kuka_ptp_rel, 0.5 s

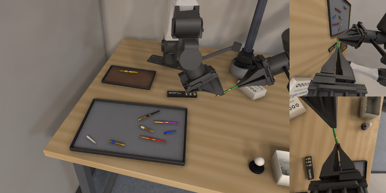R joints 26 8 108 49 62 87, 325 -36 920, 0 53 -85, 84 46 29, 6. L joints 50 -24 150 -5 76 -114, 295 14 942, 35 -80 -49, -7 -54 84, 3. Camera 958 11 1398, -69 -33 -64, -43 90 0

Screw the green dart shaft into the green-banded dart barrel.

R: GRIP(0.9)
L: PTP_REL {A1 0.00, A2 0.00, A3 0.00, A4 -1.93, A5 -1.12, A6 17.44}
L: GRIP(18.4)
